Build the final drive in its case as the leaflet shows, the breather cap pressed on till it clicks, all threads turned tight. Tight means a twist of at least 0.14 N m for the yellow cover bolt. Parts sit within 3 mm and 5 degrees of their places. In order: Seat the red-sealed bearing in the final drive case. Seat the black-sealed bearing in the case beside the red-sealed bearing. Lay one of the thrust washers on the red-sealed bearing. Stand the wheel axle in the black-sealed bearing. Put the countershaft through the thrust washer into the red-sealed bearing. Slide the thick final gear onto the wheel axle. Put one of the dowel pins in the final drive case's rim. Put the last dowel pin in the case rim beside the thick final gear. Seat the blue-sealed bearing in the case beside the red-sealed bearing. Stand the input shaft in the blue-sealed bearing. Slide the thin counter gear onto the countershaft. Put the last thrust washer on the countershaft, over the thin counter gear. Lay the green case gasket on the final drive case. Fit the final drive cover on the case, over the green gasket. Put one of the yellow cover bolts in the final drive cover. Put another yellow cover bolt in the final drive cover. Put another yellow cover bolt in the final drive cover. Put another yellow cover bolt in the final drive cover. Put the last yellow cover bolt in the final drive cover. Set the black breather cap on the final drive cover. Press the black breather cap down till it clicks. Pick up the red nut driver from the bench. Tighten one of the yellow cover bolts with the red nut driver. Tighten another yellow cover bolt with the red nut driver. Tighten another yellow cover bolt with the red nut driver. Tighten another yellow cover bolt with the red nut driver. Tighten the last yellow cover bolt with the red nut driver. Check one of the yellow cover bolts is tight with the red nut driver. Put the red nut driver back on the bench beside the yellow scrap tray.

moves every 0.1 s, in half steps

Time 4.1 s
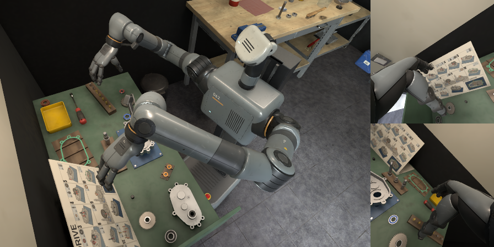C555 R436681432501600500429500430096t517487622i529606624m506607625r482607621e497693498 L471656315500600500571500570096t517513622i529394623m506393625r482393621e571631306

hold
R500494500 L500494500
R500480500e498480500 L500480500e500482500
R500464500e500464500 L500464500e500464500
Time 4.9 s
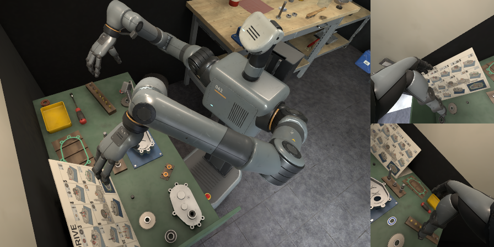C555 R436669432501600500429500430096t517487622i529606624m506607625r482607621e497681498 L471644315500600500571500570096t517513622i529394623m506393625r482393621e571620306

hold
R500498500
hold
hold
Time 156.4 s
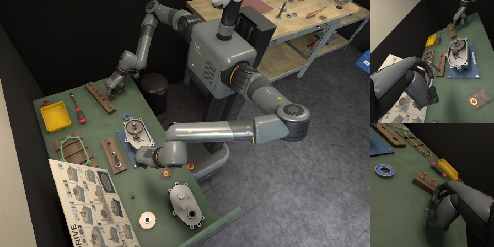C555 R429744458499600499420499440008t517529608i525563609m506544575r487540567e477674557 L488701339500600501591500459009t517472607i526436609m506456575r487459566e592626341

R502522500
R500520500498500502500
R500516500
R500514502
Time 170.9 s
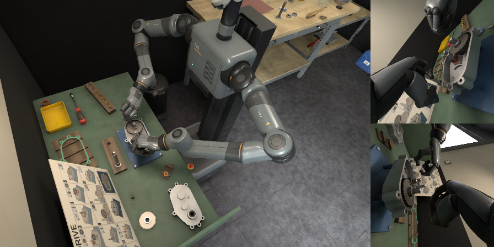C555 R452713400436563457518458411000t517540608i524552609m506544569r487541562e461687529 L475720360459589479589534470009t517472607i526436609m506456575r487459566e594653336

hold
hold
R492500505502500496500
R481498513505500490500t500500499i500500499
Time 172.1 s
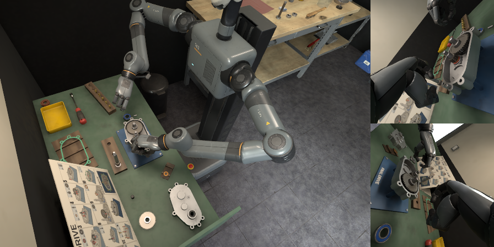C555 R447713414464589473503472404007t517530608i525563609m506544575r487540566e458661539 L475720360459589479589534470009t517472607i526436609m506456575r487459566e594653336

R524500530519502467500
R524502532519502465500
R522506530519502465500
R520516526519502467500
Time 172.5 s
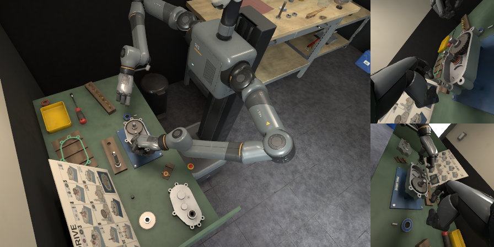C555 R453713421487598487497486401007t517530608i525563609m506544575r487540566e459650539 L475720360459589479589534470009t517472607i526436609m506456575r487459566e594653336

R518532523518500469500e495478488
R518550523516500473500
R513572517512502479500
R505588510509502485500
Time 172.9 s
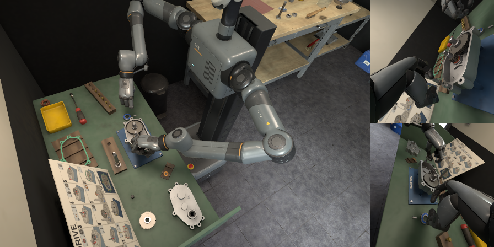C555 R457724426506600498494498400007t517530608i525563609m506544575r487540566e458650537 L475720360459589479589534470009t517472607i526436609m506456575r487459566e594653336

R502584504507500488500
R500570500505500492500
R500550500504500496500
R500532500502500498500
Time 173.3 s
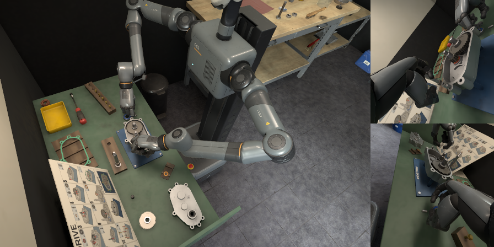C555 R457740427513599503495503400007t517530608i525563609m506544575r487540566e455657533 L475721360459589479589534470009t517472607i526436609m506456575r487459566e594653336

R500516500
hold
R500500500
hold
R500500500
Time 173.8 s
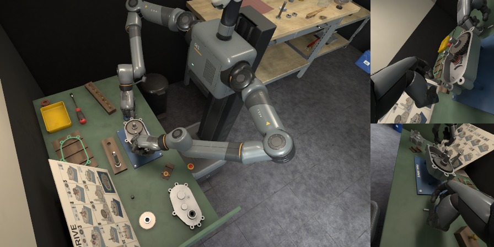C555 R457742427513599503495503400007t517530608i525563609m506544575r487540566e455659532 L475720360459589479589534470009t517472607i526436609m506456575r487459566e594653336

R500510500500498500500
R502518498500496500500
R502522498500494498500
R500520500
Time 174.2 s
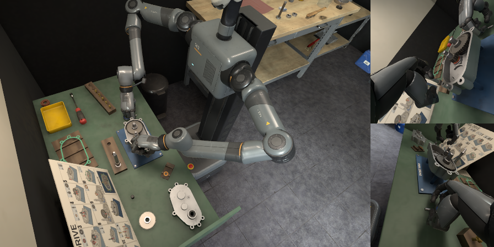C555 R458745427514599503497504400007t517530608i525563609m506544575r487540566e454660531 L475720360459589479589534470009t517472607i526436609m506456575r487459566e594653336

R500516500500498500500
R502514500
R500512500
R500510500
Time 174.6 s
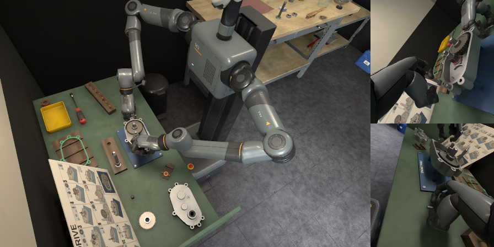C555 R458749427514599503498504400007t517530608i525563609m506544575r487540566e454662530 L475720360459589479589534470009t517472607i526436609m506456575r487459566e594653336

R500506500
hold
hold
Rt500506500i499495500
hold
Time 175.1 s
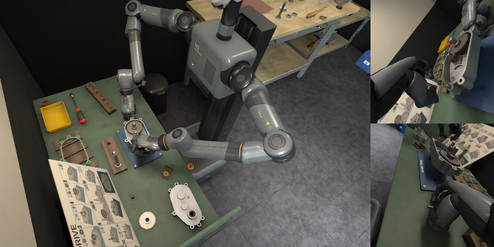C555 R458749427514599503498504400005t517531608i525562609m506544575r487540566e454662530 L475720360459589479589534470009t517472607i526436609m506456575r487459566e594653336

Ri499495500
Rt500503500i499495500
Ri499495500
Rt500502500i499495500
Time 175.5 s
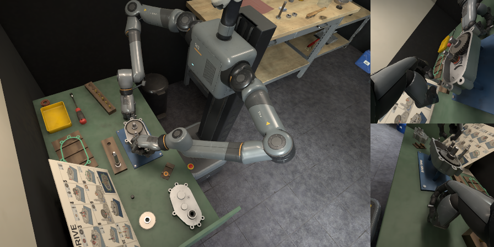C555 R458749427514599503498503400000t517536608i525555609m506544575r487540566e454662530 L475720360459589479589534470009t517472607i526436609m506456575r487459566e594653336

Rt500499499i500499499
Rm500500499r500500499
Rm500500498r500500498
Rt501502499i500498499
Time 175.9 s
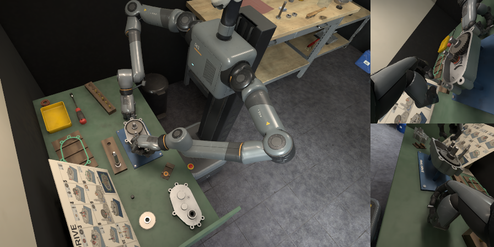C555 R458749427514599503498504400000t517535607i525555609m506544574r487540566e454662530 L475720360459589479589534470009t517472607i526436609m506456575r487459566e594653336

R500496500500500504500m500500498r500500498
R500492500497500510500i500498500e503498508
R500484500493498517500t500502500e509500519
R502476498490496527500e514512525
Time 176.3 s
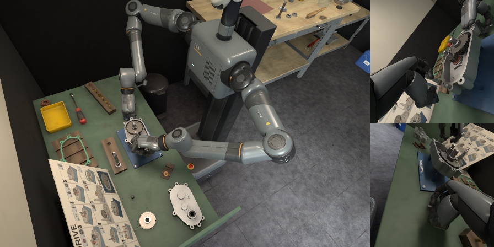C555 R457748426506600501499501400000t517536607i525554609m506544572r487540564e455662532 L475721359459589479589534470009t517472607i526436609m506456575r487459566e594653336

R504470498488498531500e518516529
R504468500485498533500
R502468500485496535500
R502468498487496535500
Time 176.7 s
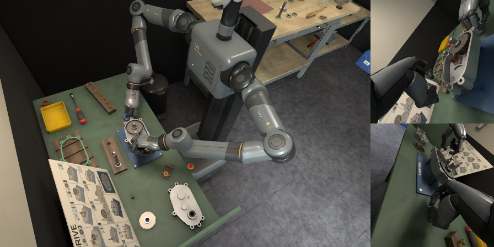C555 R457741426482598491502491400000t517536608i525554609m506544572r487540564e459666539 L475720360459589479589534470009t517472607i526436609m506456575r487459566e594653336

R502468496487498535500
R503468492485498535500
R503468488485496535500
R501470486485496535500
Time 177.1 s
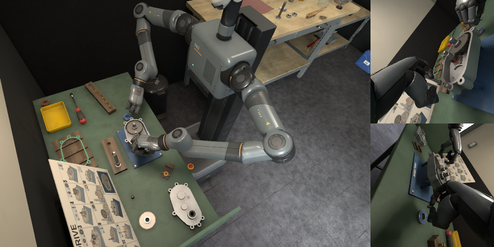C555 R457733424457588480508482402000t517536608i525554609m506544572r487540564e463672543 L475720360459589479589534470009t517472607i526436609m506456575r487459566e594653336

R501470482485496533500
R503470480485498533500
R502470476483498535500
R502474472483496535500
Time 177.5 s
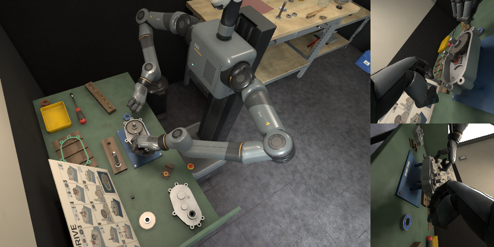C555 R456726419437572470516474405000t517536608i525554609m506544572r487540564e466680543 L475720360459589479589534470009t517472607i526436609m506456575r487459566e594653336

R502478472483496535500e507538484
R502486472483496533500e509540483
R502492470483496533500
R502496472483498533500
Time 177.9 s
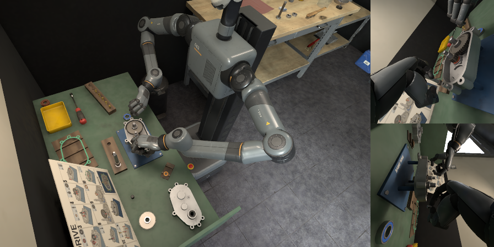C555 R456722413423550460526467409000t517536608i525554609m506544572r487540564e468689539 L475720360459589479589534470009t517472607i526436609m506456575r487459566e594653336

R504500476486498529500
R503502484488496523500
R501502492493498516500
hold
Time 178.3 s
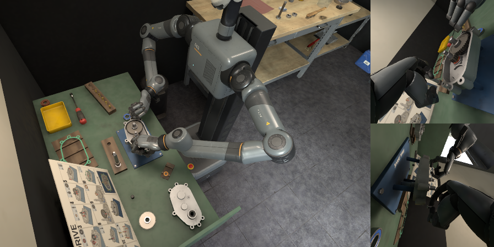C555 R457721409416532456533465412000t517536608i525554609m506544572r487540564e471696537 L475720360459589479589534470009t517472607i526436609m506456575r487459566e594653336

hold
R500500500
hold
R502500496
R505500492496500498500
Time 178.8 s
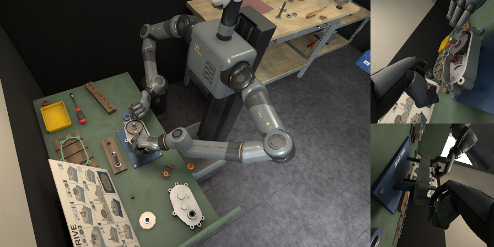C555 R457721408416531456533465412000t517536608i525554609m506544572r487540564e471696536 L475720360459589479589534470009t517472607i526436609m506456575r487459566e594653336

R507500488494500496500
R509500489496502496500
R507500490498502496500
R502504496498500498500
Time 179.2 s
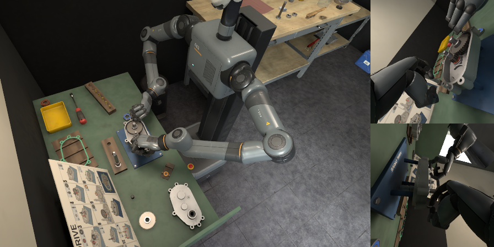C555 R458722406417533455531461413000t517536608i525554609m506544572r487540564e471699534 L475720360459589479589534470009t517472607i526436609m506456575r487459566e594653336

R500506500
R500506500
R500504500
R498502500
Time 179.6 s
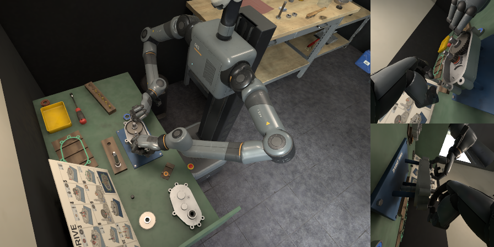C555 R458723406417533455531461414000t517536608i525554609m506544572r487540564e472700534 L475720360459589479589534470009t517472607i526436609m506456575r487459566e594653336

R498502500500500502500
R500502500498500506500e496498496
R500502500495500510500
R500502500493500512500
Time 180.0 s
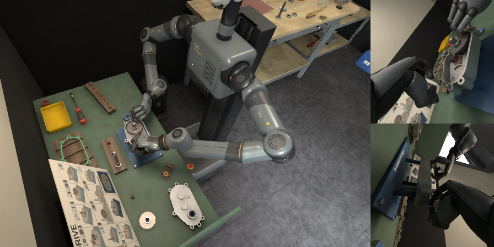C555 R458723406415528455533461414000t517536608i525554609m506544572r487540564e471699533 L475720360459589479589534470009t517472607i526436609m506456575r487459566e594653336

R504504500493500514500
R504504500493500514500
R502504500495500508500
R502502500
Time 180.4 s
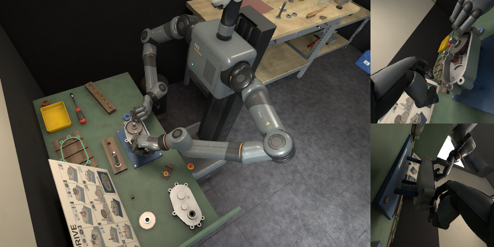C555 R458723406413519453536459416000t517536608i525554609m506544572r487540564e472701533 L475720360459589479589534470009t517472607i526436609m506456575r487459566e594653336

hold
hold
Rt501501500
Rt501500500i500499500
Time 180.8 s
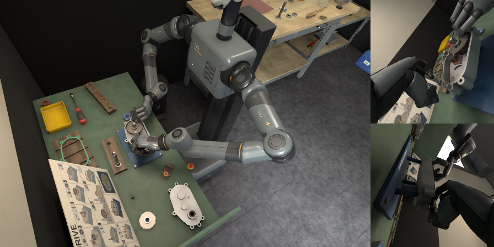C555 R459723406413519453536459416000t517536608i525554609m506544572r487540564e472701533 L475720360459589479589534470009t517472607i526436609m506456575r487459566e594653336

Rt500499500i500501500
Rt500499500i500502500
Rt500498500i500503500
Rt500497500i500503500
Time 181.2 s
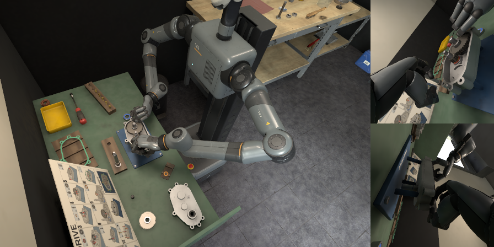C555 R459723406414519453536459416000t517535608i525556609m506544572r487540564e472701533 L475720360459589479589534470009t517472607i526436609m506456575r487459566e594653336

Rt500494500i501507500
Rt500496500m500500502r500500502
Rt500498500
Rm500500502r500500502
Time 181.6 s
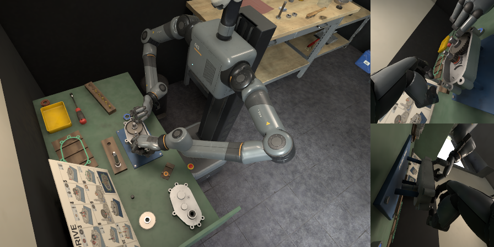C555 R459723406414519453536459416007t517530608i525562609m506544573r487540565e472701533 L475720360459589479589534470009t517472607i526436609m506456575r487459566e594653336

R500498500m500500502
R500494500r500500501
R498488502
R498484502
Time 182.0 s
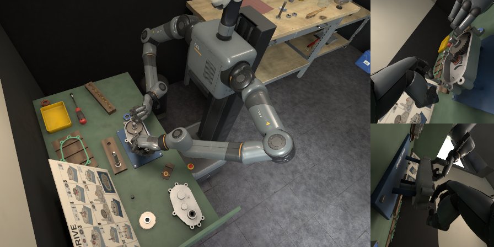C555 R458722406414519453536460416007t517530608i525563609m506544575r487540566e472700533 L475720360459589479589534470009t517472607i526436609m506456575r487459566e594653336

R500480500
R502474498
R500470500
R500468500
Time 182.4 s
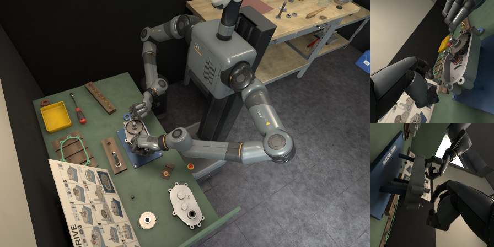C555 R458716406414519453536459416007t517530608i525563609m506544575r487540566e471699534 L475720360459589479589534470009t517472607i526436609m506456575r487459566e594653336

R500472500
R500482500
hold
hold
hold
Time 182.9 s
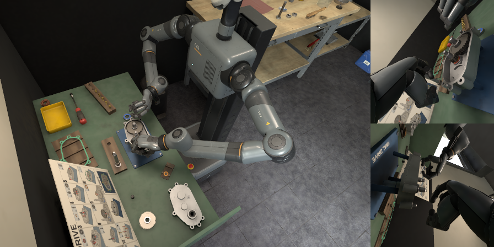C555 R458713406414519453536459416007t517530608i525563609m506544575r487540566e471699534 L475720360459589479589534470009t517472607i526436609m506456575r487459566e594653336

Re484484495
Re463462485
Re452448476
Re452446472
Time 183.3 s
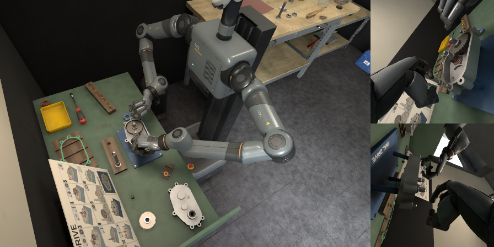C555 R459713406414518453537459416007t517530608i525563609m506544575r487540566e464692531 L475720360459589479589534470009t517472607i526436609m506456575r487459566e594653336

Re456446469
Re460446467
Re465446465
Re467444461
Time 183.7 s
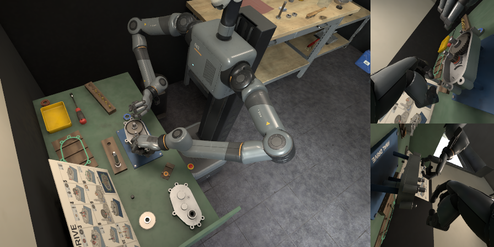C555 R458713406414518453537459416007t517530608i525563609m506544575r487540566e456680524 L475720360459589479589534470009t517472607i526436609m506456575r487459566e594653336

Re471446458
Re473446456
Re478446452
R502500500e482448450
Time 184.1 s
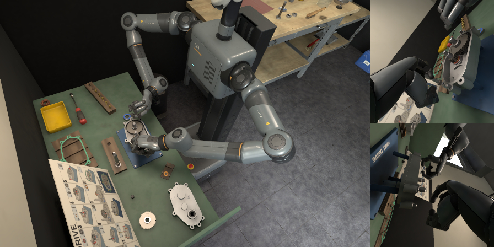C555 R458713406414518453537459416007t517530608i525563609m506544575r487540566e450668514 L475720360459589479589534470009t517472607i526436609m506456575r487459566e594653336

Re484446447
R500502500e488446441
Re491442439
Re496450444
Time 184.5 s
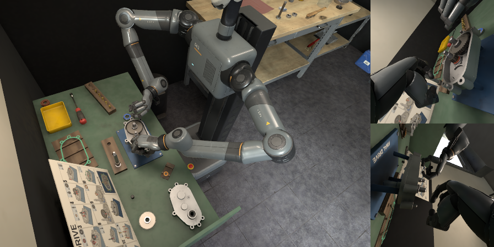C555 R458713406414518453537459417007t517530608i525563609m506544575r487540566e447656502 L475720360459589479589534470009t517472607i526436609m506456575r487459566e594653336

hold
hold
hold
hold
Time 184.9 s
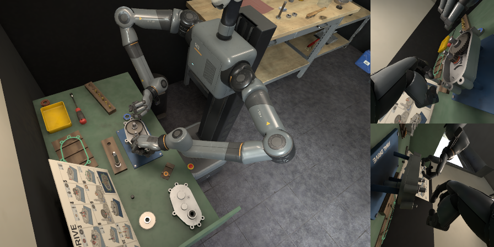C555 R458713406414518453537459416007t517530608i525563609m506544575r487540566e447652498 L475720360459589479589534470009t517472607i526436609m506456575r487459566e594653336

hold
Lt500500501i500499502
Lt499506507i500492509
Lt499519515i502477516
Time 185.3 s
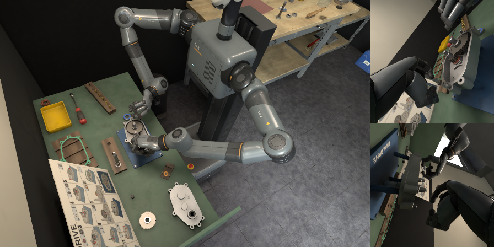C555 R458713406414518453537459416007t517530608i525563609m506544575r487540566e447653498 L475720360459589479589534470011t517473609i526434612m506456575r487459566e594653336

Lt500531515i503469514
Lt501531508i503472506
Lt501523500i502481498
Lt500512498
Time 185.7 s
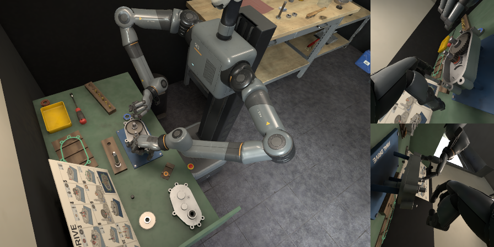C555 R458713406414518453537459416007t517530608i525563609m506544575r487540566e447653498 L475720360459589479589534470062t517506623i529398625m506456575r487459566e594653336

Lt500507499
hold
Lt500501500
hold
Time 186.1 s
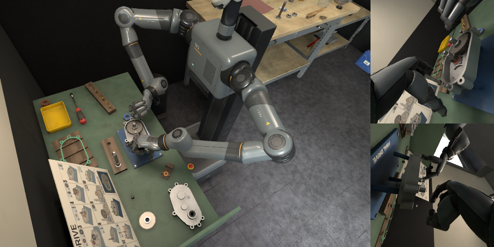C555 R458713406414518453537459416007t517530608i525563609m506544575r487540566e447653498 L475720360459589479589534470069t517513622i529398625m506456575r487459566e594653336

R498496502500500498500
R496488504502500494500
R492478505505502488500e501480534
R489470507507502483500e504478556
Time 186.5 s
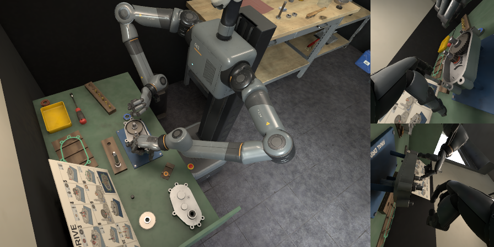C555 R457710406414525455533459415007t517530608i525563609m506544575r487540566e447650502 L475721359459589479589534470069t517513622i529398625m506456575r487459566e594653336

R485460511510500477500e511466571 L500496504t500495501i500503500
R481450513512500473500 L495488512502498498500t500490502i499509500
R479442514514502469500 L490476523502498496500t500490502i499510500
R477440514515502465500 L485466533504498494500t500488501i500507499
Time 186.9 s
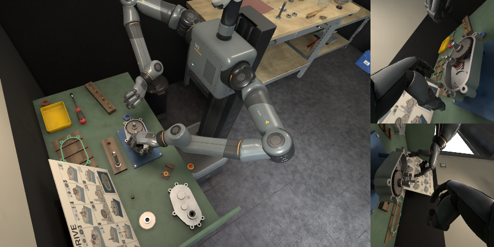C555 R453700409422547460523462410007t517530608i525563609m506544575r487540566e451640518 L473717363461590480590533471055t517504624i528409626m506456575r487459566e592651336

R475440514515502465500 L483456543507496492500t500488500i500507499
R475440514515502465500 L478444554507494490500i499510500
R477446514515502465500e544448551 L475438564507494488500t500491500i500504500
R477452514515502465500e541450537 L473436570509494487500t500497500i500504500
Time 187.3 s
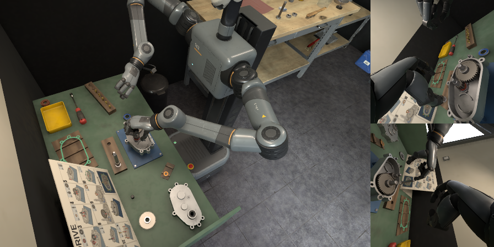C555 R448689412435568466514467407007t517530608i525563609m506544575r487540566e460628532 L469707373467593483593529476040t517493624i527417625m506456575r487459566e584644335

R473456516515502465500 L470444578509494487500t500497500i500502500
R462458523515504465500 L466462584509494489500i500503500
R456466527515504467500 L466484584507494488500t500498500e409488511
R458482527512502471500 L470500574505496490500t499500500i500502500e417496514
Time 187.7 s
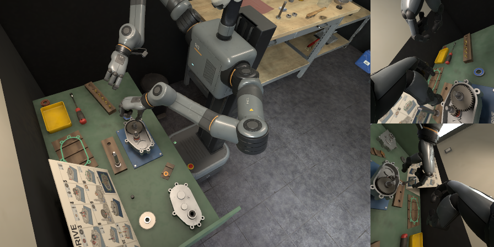C555 R440681418456587477504476403007t517530608i525563609m506544575r487540566e468618537 L461699393478597488596520482035t517489624i527419625m506456575r487459566e567640336

R458496527512504475500 L475512564505496492500t500498500i500504500m500500498r500500498e429502515
R460502523512504479500 L478522554506496494500t500501500i500501500m500500501r500500501
R464504521511504481500 L483532543507496492500t500497500i500503500m500500499r500500499
R466508520511504481500e503478480 L485540535505496492500t500500499i500498500m500500501r500500501
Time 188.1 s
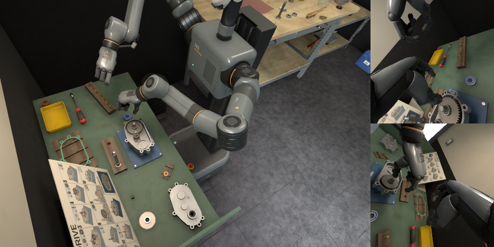C555 R432681423471594484499483401007t517530608i525563609m506544575r487540566e474607533 L457704404484598492598515486033t517488624i526421625m506456574r487459566e552642340

R466510522509504481500 L485548535505496492500
R464514523512504477500 L481562543507494490500t500501500
R464514523516504471500 L478576549507494488500
R468514520514502473500 L478580549507494488500e441544532
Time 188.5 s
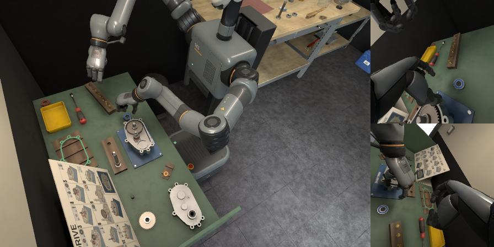C555 R425684428488599494494493400007t517530608i525563609m506544575r487540566e470610531 L453719414493600496599507490034t517489624i527419625m506456575r487459566e540650344

R473514516512502477500e473528490 L481576545507494488500
R479510512509502483500 L485562539507496490500
R485506511507500488500 L490552531505496492500
R492500505502500496500 L492536521502498496500
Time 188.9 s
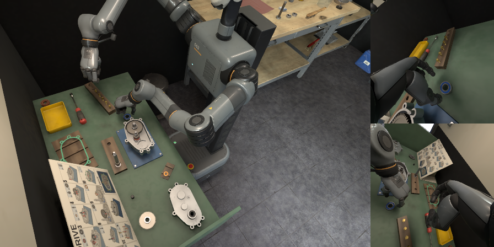C555 R422686431499600500493500400007t517530608i525563609m506544575r487540566e465614529 L450731421499600499600500494034t517489624i527419625m506456575r487459566e531658351

R498500502 L495524514502498498500
L497512508
hold
hold
hold
